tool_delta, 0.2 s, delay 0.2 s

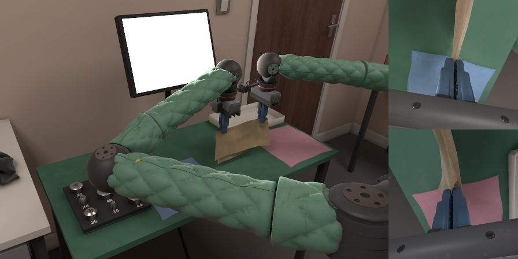R 275 568 1145, 0 100 0, -53 -1 85, 3. L 123 568 1049, 0 100 0, 53 0 -85, 2. Base. Camera 727, 2 48 88, 100 -4 0

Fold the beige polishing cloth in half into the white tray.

R500502501501500500497 L500498502500500500498 B544500500
